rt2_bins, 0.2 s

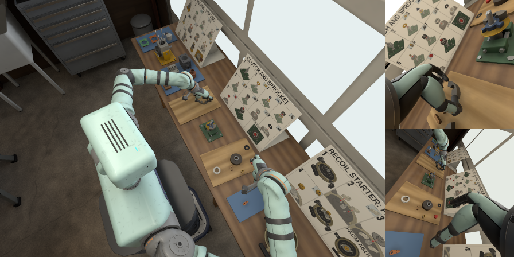R 416 -119 1128, 0 0 -100, 47 88 0, 81, tips 13 -10 103, 18 89 104, 3 90 105. L 460 390 936, 0 0 -100, -89 45 0, 25, tips 13 -14 91, 13 -65 92, 5 -38 53. Base. Camera 141 -257 1950, 16 45 -88, 90 -44 -6

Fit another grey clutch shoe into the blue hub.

0 128 128 128 128 128 128 0 128 128 128 128 128 128 128 128 128 127 126 152 128 128 122 224 128 128 128 128 128 128 128 128 128 128 128 128
